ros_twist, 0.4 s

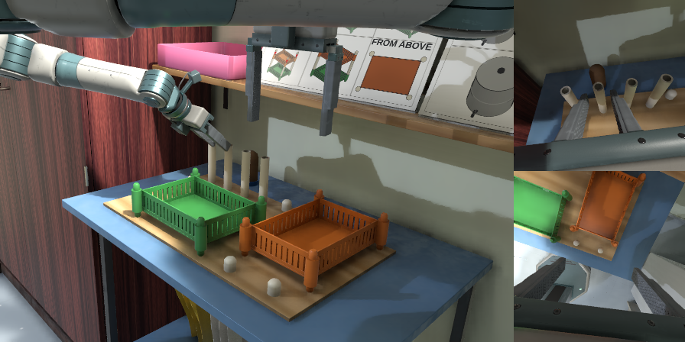R 502 -316 1089, 0 0 -100, 0 -100 0, 128. L 802 55 910, 75 -13 -65, -18 -98 0, 42. Base. Camera -186 -693 1275, 80 50 -34, 55 -84 4

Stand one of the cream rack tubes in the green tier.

right_twist: {linear: {x: 0.000, y: 0.000, z: 0.000}, angular: {x: 0.00, y: 0.00, z: 0.00}}
right_gripper: {position: 0.128}
left_twist: {linear: {x: 0.084, y: -0.015, z: -0.071}, angular: {x: 0.00, y: 0.00, z: 0.00}}
left_gripper: {position: 0.042}
cmd_vel: {linear: {x: 0.000, y: 0.000}, angular: {z: 0.000}}
